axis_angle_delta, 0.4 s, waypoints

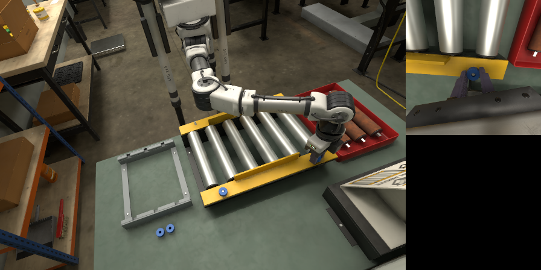R 824 220 113, 0 0 -100, -32 95 0, 26. Base. Camera 1137 -170 768, -65 8 -76, 28 95 -15

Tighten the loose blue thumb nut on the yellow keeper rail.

position: 0.0 0.0 0.1; rotation: 0.00 0.00 -1.00 57.2; gripper: 1.5
